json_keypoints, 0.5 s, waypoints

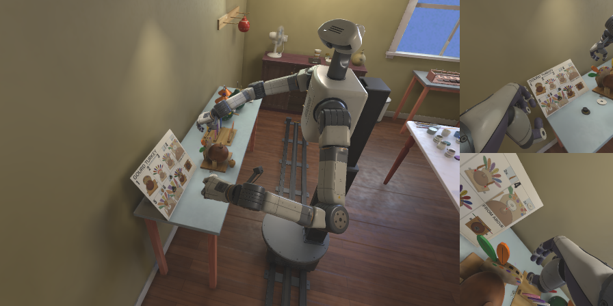R 632 -99 930, 1 -38 -93, 100 -7 4, 23, tips 15 28 124, 24 65 125, 6 66 125, -10 41 65, -21 40 58. L 470 440 1027, 22 -41 -88, -91 25 -34, 13, tips 17 -27 106, 18 -66 108, 7 -44 74, -10 -41 66, -21 -39 60. Base. Camera 349 1048 1708, 9 -77 -63, -99 -15 4
{"right": {"points": [631.4, -54.1, 1041.2, 611.3, -97.7, 929.2, 653.7, -100.6, 930.8], "thumb": [15.2, 28.0, 124.1], "index": [23.9, 65.4, 125.0], "middle": [6.4, 65.8, 124.9], "ring": [-10.0, 41.0, 65.2], "little": [-21.5, 39.5, 58.3]}, "left": {"points": [444.2, 489.2, 1133.1, 455.6, 443.7, 1021.4, 485.3, 435.6, 1032.5], "thumb": [17.3, -27.5, 106.4], "index": [17.6, -66.3, 107.7], "middle": [6.6, -43.9, 73.9], "ring": [-9.6, -40.6, 66.1], "little": [-21.1, -39.2, 59.9]}, "base": [0.0, 0.0, 0.000]}

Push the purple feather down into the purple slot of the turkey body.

{"right": {"points": [617.9, -292.3, 990.7, 596.9, -296.2, 870.8, 639.2, -299.8, 871.0], "index": [23.9, 65.3, 125.0], "middle": [6.4, 66.1, 124.9], "ring": [-10.0, 40.0, 66.1], "little": [-21.5, 39.7, 58.8]}, "left": {"points": [444.2, 490.6, 1132.5, 455.5, 445.1, 1020.8, 485.3, 437.0, 1031.9], "thumb": [17.3, -27.4, 106.3], "middle": [6.6, -43.9, 74.0], "little": [-21.8, -39.0, 59.2]}, "base": [0.0, 0.2, 0.000]}
